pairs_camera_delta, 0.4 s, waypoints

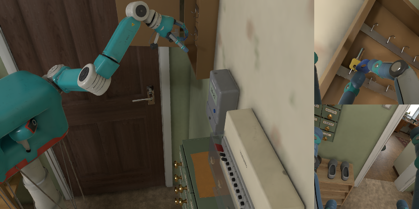R -563 449 897, 98 19 -3, -18 86 -47, 126, tips 0 -73 123, 72 0 123, 0 72 123, -72 0 123. L 103 -268 1150, 81 30 50, -57 56 60, 10, tips 0 11 123, 87 0 116, 0 -12 123, -83 0 119. Camera 924, -5 -76 -65

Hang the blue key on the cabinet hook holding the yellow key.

R: position x=+0 y=+0 z=+0 | L: position x=+36 y=-31 z=-5 rotation rx=-2.6 ry=+0.3 rz=-3.8 grip=-10 thumb thumb_x=+0 thumb_y=-6 thumb_z=-3 index index_x=+0 index_y=+0 index_z=+0 middle middle_x=+0 middle_y=+8 middle_z=-4 ring ring_x=-1 ring_y=+0 ring_z=+0
